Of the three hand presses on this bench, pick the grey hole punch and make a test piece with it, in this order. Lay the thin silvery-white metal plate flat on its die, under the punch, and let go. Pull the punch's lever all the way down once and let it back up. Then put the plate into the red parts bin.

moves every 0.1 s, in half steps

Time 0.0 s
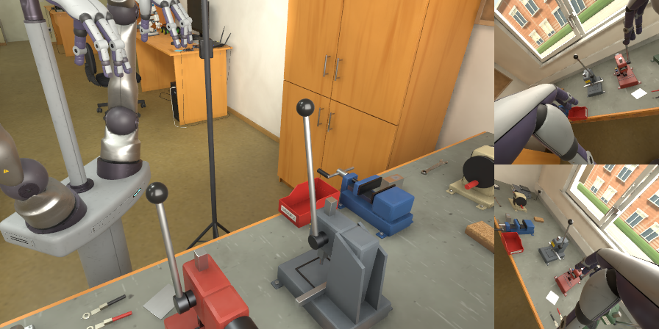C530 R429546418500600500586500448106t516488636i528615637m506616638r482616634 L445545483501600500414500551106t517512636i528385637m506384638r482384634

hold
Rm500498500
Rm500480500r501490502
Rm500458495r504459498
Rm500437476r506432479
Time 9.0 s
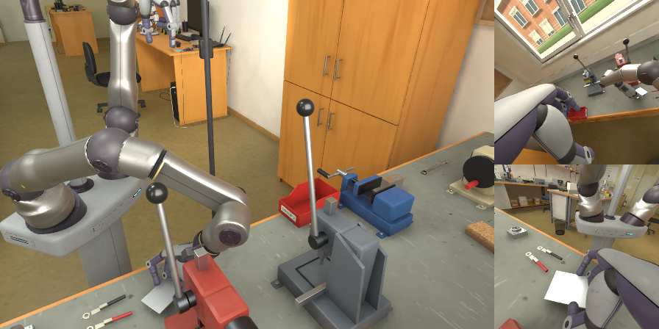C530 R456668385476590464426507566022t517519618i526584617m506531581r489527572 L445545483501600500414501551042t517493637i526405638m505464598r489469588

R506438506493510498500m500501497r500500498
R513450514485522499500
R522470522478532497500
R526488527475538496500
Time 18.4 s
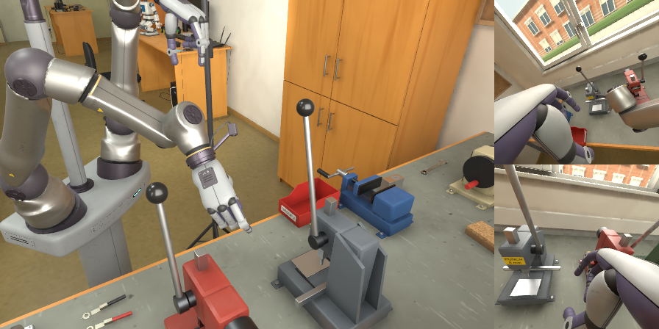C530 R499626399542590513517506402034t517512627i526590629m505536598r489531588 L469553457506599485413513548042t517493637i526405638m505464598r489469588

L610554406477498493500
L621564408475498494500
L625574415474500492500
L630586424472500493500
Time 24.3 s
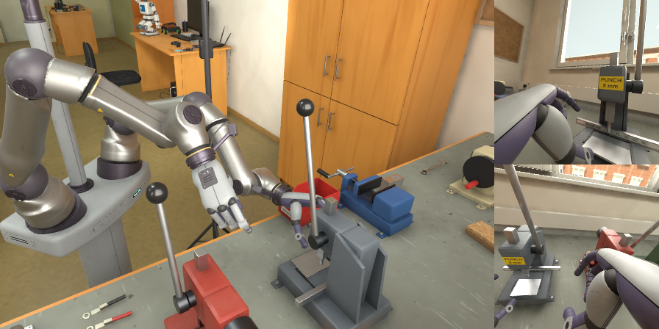C530 R499626399542590513517507402034t517512627i526590629m506536598r489531588 L547651414526551418416553506043t516493636i526405638m505464598r489469588

L487502468
L507502464
L520500459
L521500468
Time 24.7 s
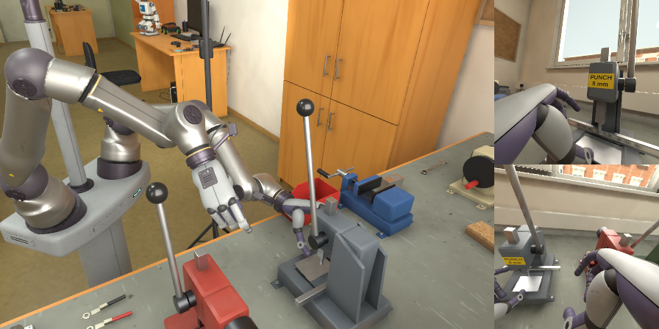C530 R499626399542590513517506402034t517512627i526590629m506536598r489531588 L549651406526552418415553507043t516493636i526405638m506464598r489469588

L516500478
L511500483
L509500484
L510500486
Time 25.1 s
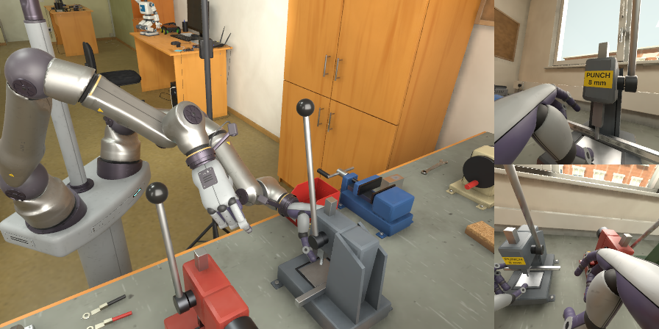C530 R499626399542590513517506402034t517512627i526590629m506536598r489531588 L552651402526552418416553507043t516493636i526405638m505464598r489469588

L509500489
L506490506
L507478527
L516470547
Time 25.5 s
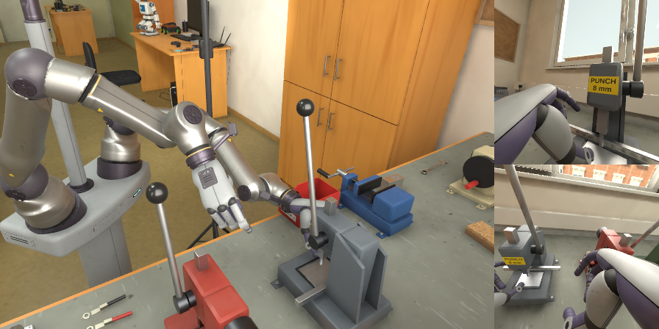C530 R499626399542590513517507402034t517512627i526590629m505536598r489531588 L553648405526552418416553506043t516493636i526405638m506464598r489469588

L524472557
L530470564
L529474562500500500500
L523480549
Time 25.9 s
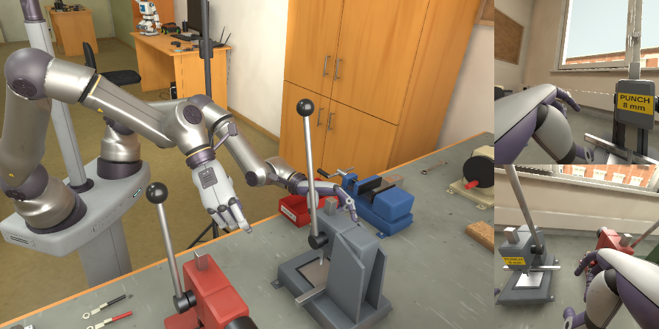C530 R499626399542590513517507402034t517512627i526590629m505536598r489531588 L559642418527552419416553506043t516493636i526405638m505464598r489469588

L515486533
L508494516
hold
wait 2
Rt500499501i500501501m500501501
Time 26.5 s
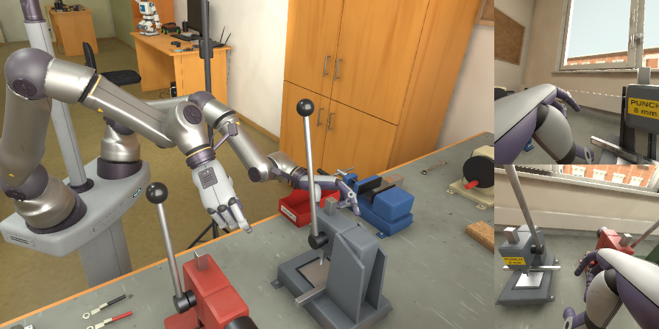C530 R499626399542590513517507402034t517512627i526590629m505536598r489531588 L561641421526552419416553506043t516493636i526405638m505464598r489469588

Rt501495505i501507506m500507511r500502506
Rt502487508i501516509m500530531r499513525
Rt500481507i501517507m500549535r497543543
Rt499483504i501513503m500564525r494575537
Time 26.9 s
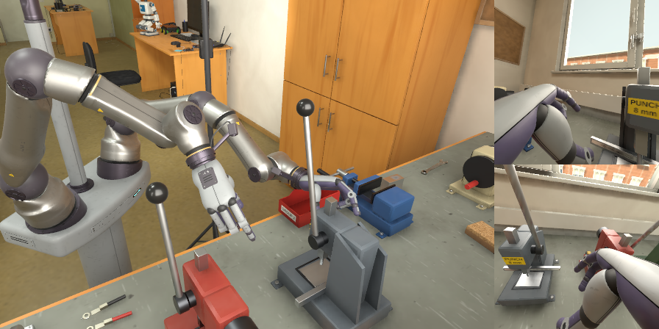C530 R499626399542590513517507402080t518495636i528608638m505576633r487559626 L561641421527552419416553506043t516493636i526405638m506464598r489469588

Rt499489501m500543510r494567518
Ri501505499m500527500
Rm500512499r499515497
hold
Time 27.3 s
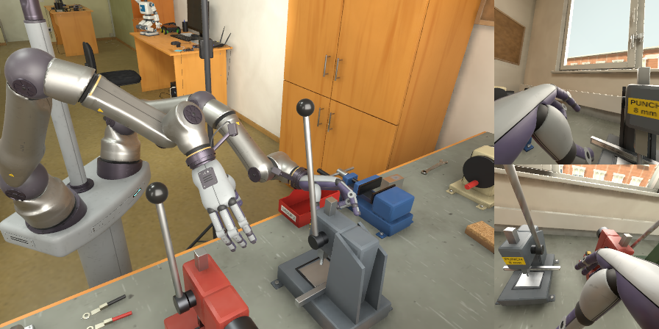C530 R499626399542590513517507402106t517488636i528614637m505614638r482615634 L561641421527552419416553506043t516493636i526405638m506464598r489469588

R503490501496498501500t499506501i499493501m500491500r500496499 L501498510500504500500
R508472506490496501500t499512501i499487501m500487500r501489500 L506494523500510500500
R515448514480494503500t500515500i499487500m500488500r501488500 L510490541500518500500
R523428518472490505500t500511500i499489500m500489500r501488500 L512490553500526500500
